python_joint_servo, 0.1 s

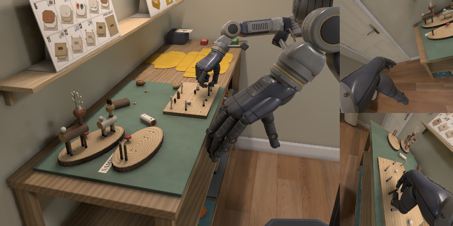R joints 100 65 -101 107 88 -53 -39, 396 -308 60, 6 6 -100, 76 65 8, 4, tips 17 33 106, 18 61 108, 6 44 74, -10 41 66, -22 39 59. L joints 85 57 -48 123 60 -106 19, 374 380 234, 0 0 -100, -99 -17 0, 96, tips 15 12 123, 21 -106 124, 4 -106 125, -13 -107 122, -28 -104 102. Torso joints 561. Base. Camera 475 897 565, 5 -89 -45, -100 -4 -3
right.servo_j([1.742, 1.136, -1.755, 1.875, 1.537, -0.929, -0.681])
right.gripper.move(0.004)
right.move_thumb(0.017, 0.033, 0.106)
right.move_index(0.018, 0.061, 0.108)
right.move_middle(0.006, 0.044, 0.074)
right.move_ring(-0.010, 0.041, 0.066)
right.move_little(-0.022, 0.039, 0.059)
left.servo_j([1.482, 0.998, -0.831, 2.147, 1.040, -1.853, 0.325])
left.gripper.move(0.096)
left.move_thumb(0.015, 0.012, 0.123)
left.move_index(0.021, -0.106, 0.124)
left.move_middle(0.004, -0.106, 0.125)
left.move_ring(-0.013, -0.107, 0.122)
left.move_little(-0.028, -0.104, 0.102)
torso.move(0.561)
base.move(0.000, 0.000, 0.000)

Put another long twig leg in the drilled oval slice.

right.servo_j([1.741, 1.134, -1.756, 1.874, 1.533, -0.928, -0.681])
right.gripper.move(0.005)
right.move_little(-0.021, 0.039, 0.059)
